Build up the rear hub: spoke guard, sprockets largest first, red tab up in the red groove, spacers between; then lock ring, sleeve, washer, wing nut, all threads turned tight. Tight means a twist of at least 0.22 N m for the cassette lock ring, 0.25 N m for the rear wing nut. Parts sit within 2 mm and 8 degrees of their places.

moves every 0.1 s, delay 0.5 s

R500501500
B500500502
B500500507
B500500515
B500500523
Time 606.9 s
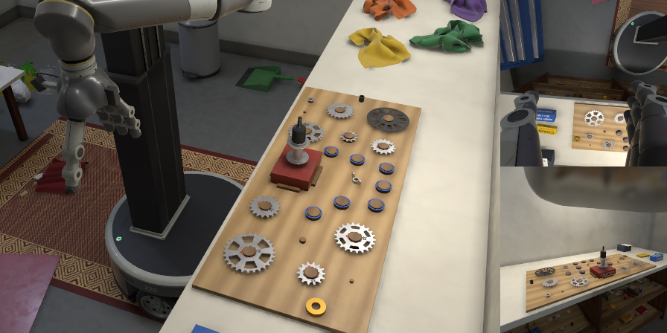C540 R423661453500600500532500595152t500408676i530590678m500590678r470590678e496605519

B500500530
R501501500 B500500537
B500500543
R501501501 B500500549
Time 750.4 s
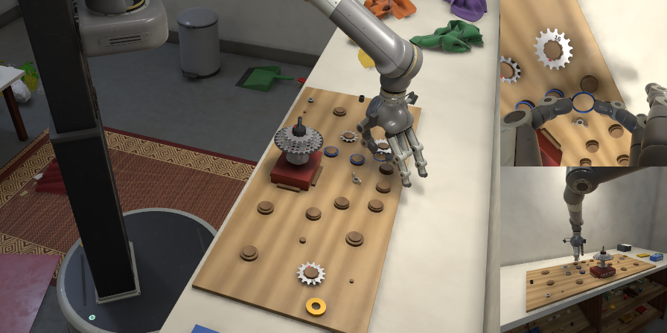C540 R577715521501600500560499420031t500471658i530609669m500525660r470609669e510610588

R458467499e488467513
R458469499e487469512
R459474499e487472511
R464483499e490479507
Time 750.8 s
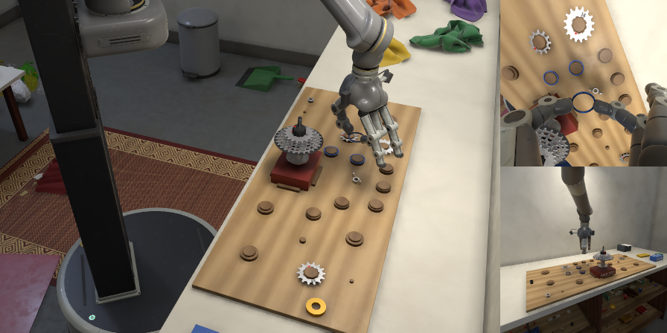C540 R558699520502600500560499420031t500471658i530609669m500525660r470609669e505595599

R470495500e494488504
R479511500e499501502
R487522500e503511500
R493526500e505515498
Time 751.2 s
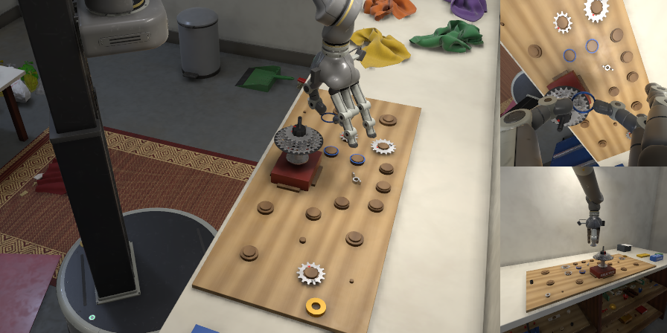C540 R540685520502600500560499420031t500471658i530609669m500525660r470609669e499582606

R498523500500500501500e505514498
R500514500
hold
hold
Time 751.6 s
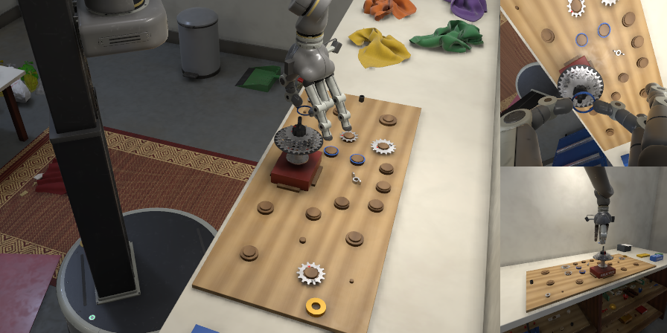C540 R528685520501600500560499420031t500471658i530609669m500525660r470609669e498581607

hold
R500502501
R499504502
R499505501
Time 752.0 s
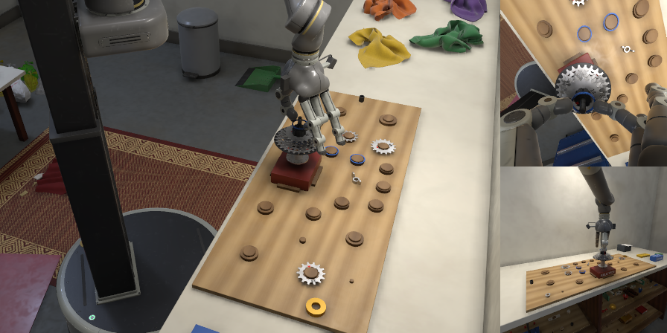C540 R527693520500600500560500420031t500471658i530609669m500525660r470609669e500585606

R500505501500500499500
R500506500
R499506500
R500504501
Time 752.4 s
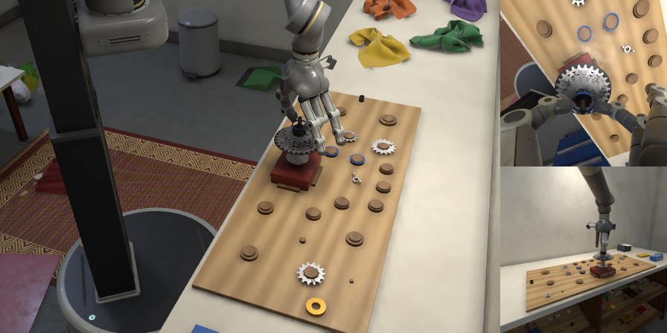C540 R527693520500600500560500420031t500471658i530609669m500525660r470609669e500586607

hold
hold
R500506501
R500509501
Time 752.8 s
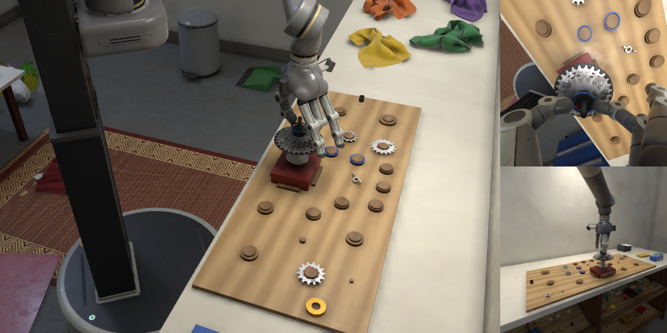C540 R527695520501600500560500420031t500471658i530609669m500525660r470609669e500587606

R501508501
R500506501
hold
hold
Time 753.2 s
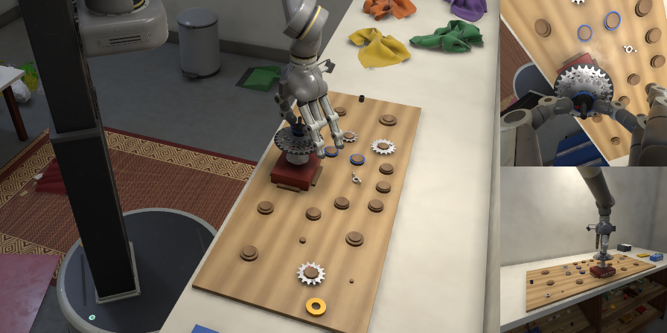C540 R527696520501600500560500420031t500471657i530609669m500525660r470609669e500587606

hold
Rt500501500m500497499
R501501501t500499500m500499500
R501500501t500498500m500502500
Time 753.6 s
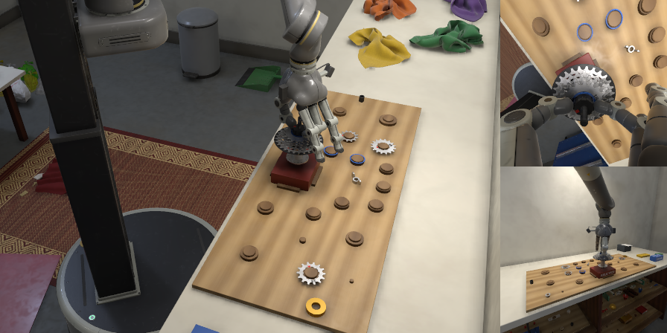C540 R527698520501600500560500420031t500471657i530609669m500525660r470609669e500589606

R500498501t500497500m500503500
R500494500t500496500m500505500
R501491500500499500500t500493501i500504497m500509501r500504497
R507488503500494500500t500490507i500510493m500511507r500510493
R514487506500489500500i500512491m500509507r500512492e496491503
R526493511500486501500i500511492r500510493
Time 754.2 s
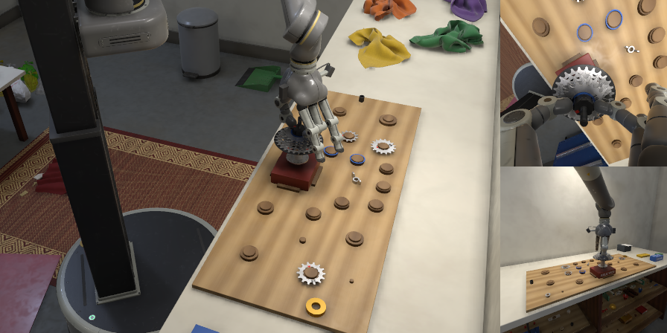C540 R527698520501600500560500420033t500470658i530609669m500527660r470609669e500588606

R537502515500486501500i500507494r500507494
R544510517500486500500
R546515519500486500500i500502498r500504496e505516498
R548517519499486499500r500503497e506520497
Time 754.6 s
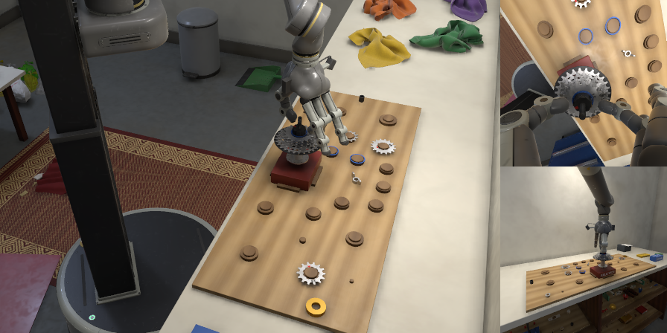C540 R530692521501600500567499426053t500461662i530617663m500538665r470617663e499584607

R548518520500486499500t500499500r500503497e507517493
R547518520500486499500r500503497e509518489
R547518519500487499500r500503497e509521488
R546520519500487499500r500506495e509523486
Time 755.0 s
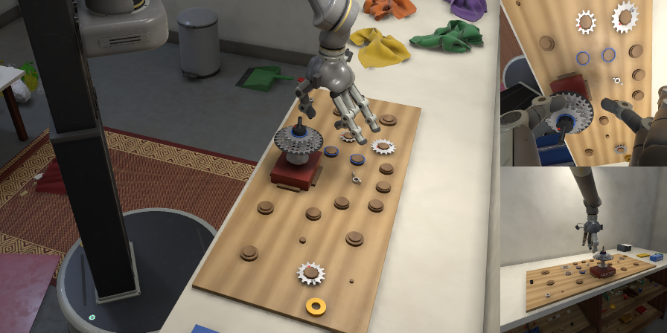C540 R548695528500600500582501442057t500459665i530623658m500539667r470620661e501588606

R544524518500486498500
R538530515500486498500
R530533512500487499500
R518532507501491499500
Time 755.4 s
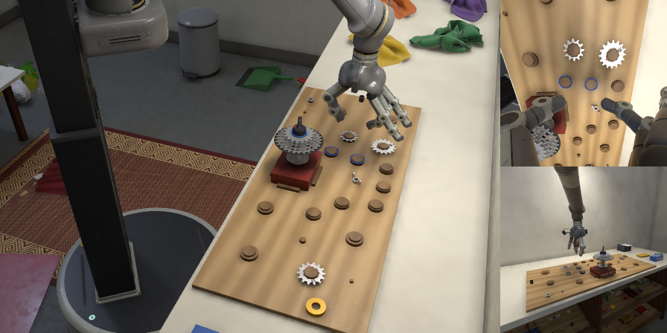C540 R569703537499600500592501461058t500458665i530625657m500539667r470618663e504597601

R508527503501495498500
R502515500e499511500
R501505501e499503502
R500502501500500499500e499498502
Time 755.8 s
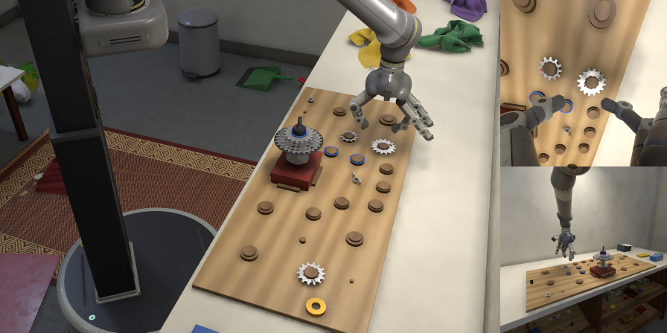C540 R586715544499600499598501481058t500458666i530625657m500539667r470624658e509609592

R500501500e500499501
hold
R500502500
R500505500
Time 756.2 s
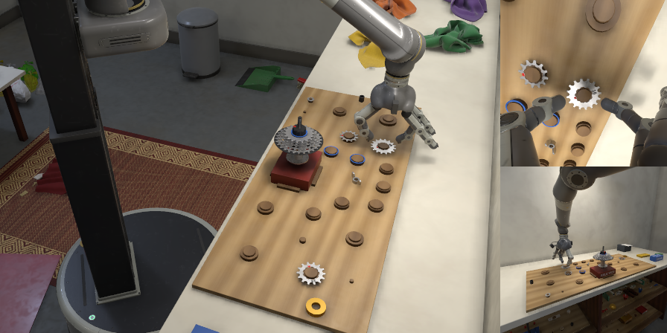C540 R588722545500600500599500486058t500458666i530624657m500539667r470624657e509614589

R500509500
R500509500
R500506500
R500503500
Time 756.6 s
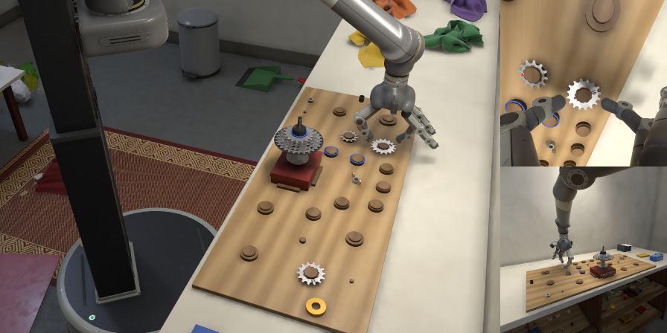C540 R588722545500600500599500486058t500458666i530624657m500539667r470624657e509614589

hold
hold
R500503500
R501506500499500500500
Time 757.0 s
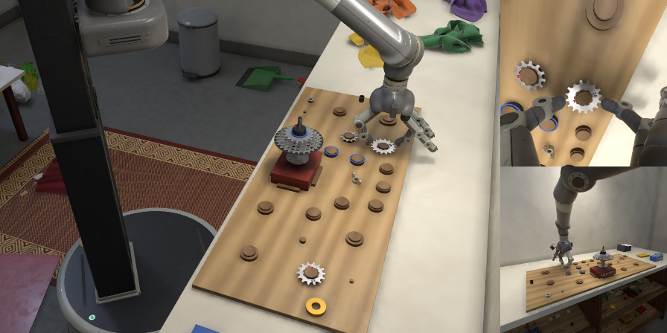C540 R588725544500600500599500486058t500458666i530624657m500539667r470624657e510616588

R501507500
R500506501
hold
Rt500501500
hold
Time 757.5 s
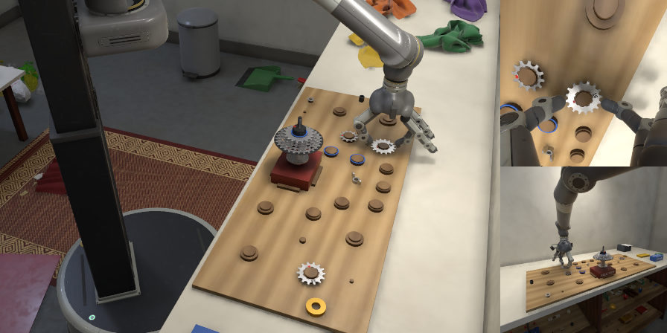C540 R588726544500600500599500486058t500458666i530624657m500539667r470624657e510617588

R500502500m500500501
Rt500502499m500498500
Rt500504499i500496503m500494499r500498501
Rt500505499i500493506m500493498r500494505
Rt500504499i500493506r500492507
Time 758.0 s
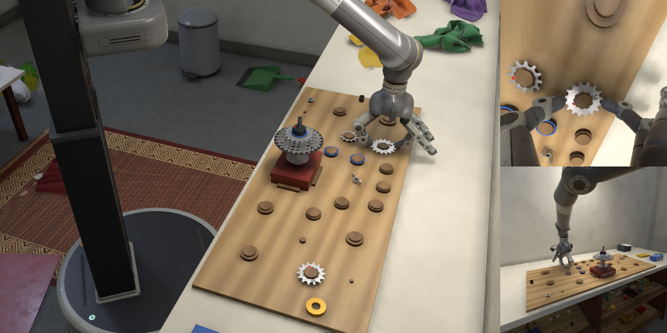C540 R588727544500600500599500486058t500458665i530624657m500540667r470624657e509617588

Ri500492506r500492506
Ri500492506r500492506
R500502501t500503499i500492506r500493505
R500500501i500492505m500496499r500492505
R500499501i500492505r500492505
R500496500t500502499i500492505m500496498
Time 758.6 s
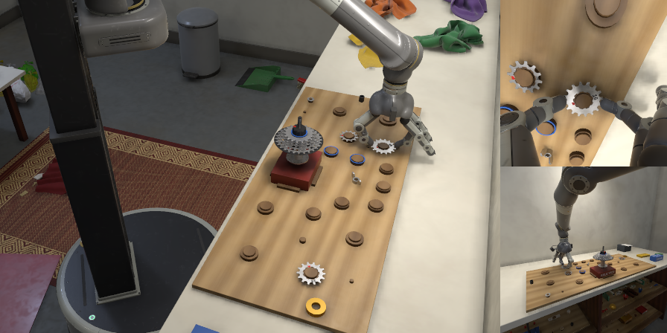C540 R588727544501600500599499486053t500460665i530618662m500537666r470619662e509617588

R499491499i500493504r500494503
R493484497500504500500
R485478494500508500500r500496502e496483516
R475472491500508501500
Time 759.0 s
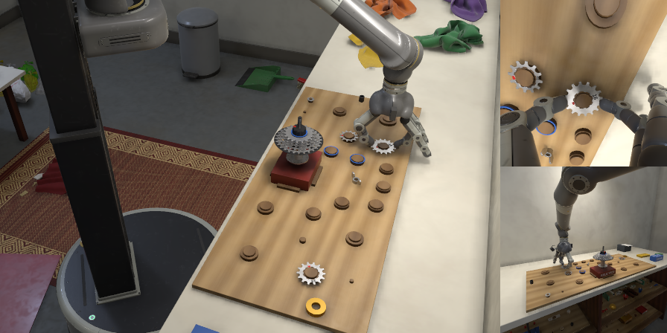C540 R588726544500600500599500486051t500462664i530609669m500536666r470609669e509617588

R468469488500508501500
R464469486500509501500
R462471485500509501500e491472516
R462471485500509501500e490473515
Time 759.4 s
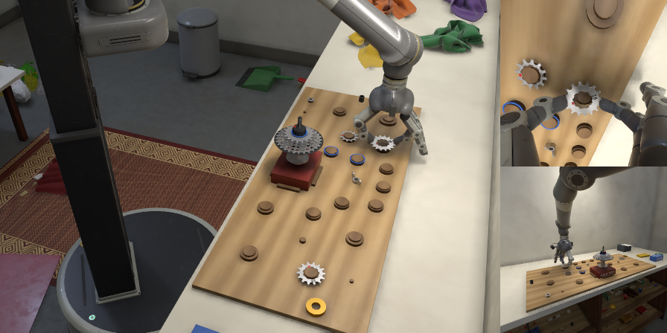C540 R586721543501600500598499482051t500461663i530601673m500536665r470602673e509611592

R462471485500509501500e491473511
R461471484500509502500
R461471484500509502500
R462470484500509501500
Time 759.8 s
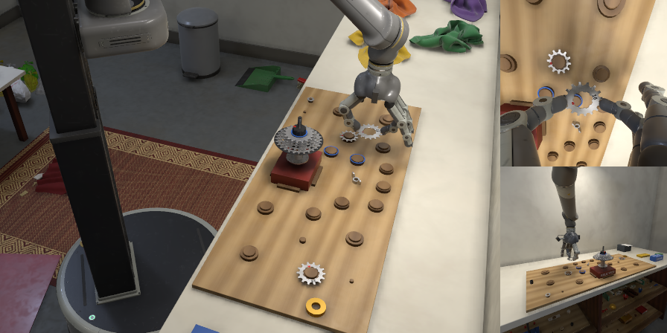C540 R572707538501600500595499469051t500461663i530601673m500536665r470601673e505598601

R462471485500509501500e491477504
R462474485500509502500
R464479486500509502500
R469489487500509501500
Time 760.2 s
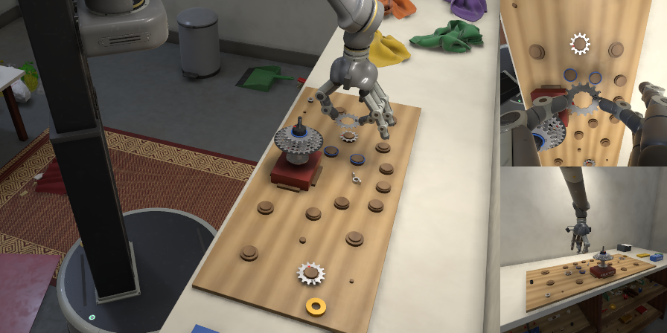C540 R555694531501600500590499456051t500461663i530601673m500536665r470601673e500585605

R474501489500509501500
R482514493500508501500e504511500
R489524496500508501500
R495526498
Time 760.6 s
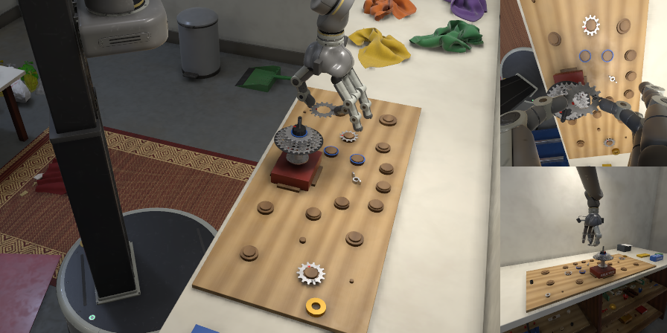C540 R538681524501600500583499444051t500461663i530601673m500536665r470601673e496575606

R499522499
R500513500
R500504501499500500500
R500501501
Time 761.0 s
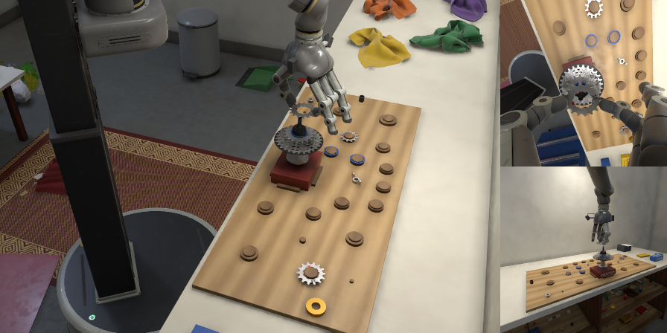C540 R528683520501600500575500434051t500461663i530601673m500536665r470601673e498578606

hold
hold
R500502500
R500503501
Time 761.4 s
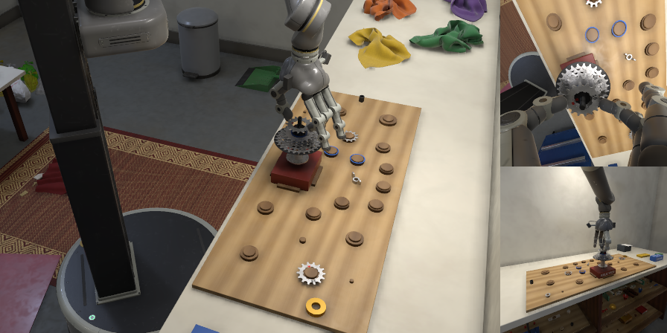C540 R527691519500600500573500432051t500461663i530601673m500536665r470601673e499582606

R500505501
R500505500
R500506500
R500506501
R500504501
